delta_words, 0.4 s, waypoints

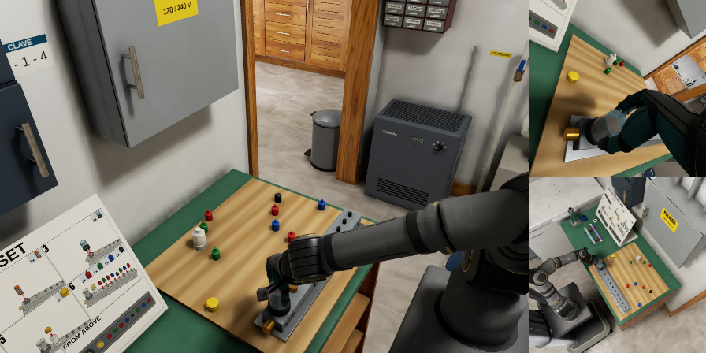R 15 649 543, 0 100 0, -32 0 95, 48, tips 13 9 105, 17 70 105, 3 69 106. Base. Camera 1579, -1 57 82, 100 2 0

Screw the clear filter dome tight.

R right 1 down 1 near 1 ccw 53 close 1t500500500i500501500m500501500 B500500500
